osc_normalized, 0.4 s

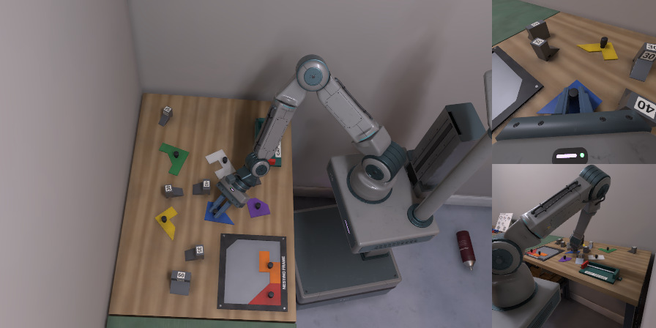R 617 9 19, 69 41 -59, 51 -86 0, 16. Base. Camera 767 687 1581, -16 -47 -87, -98 19 8

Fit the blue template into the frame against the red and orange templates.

[-0.011, 0.045, 0.213, -0.007, -0.009, -0.070, 1.00, 0.000, 0.000, 0.000]
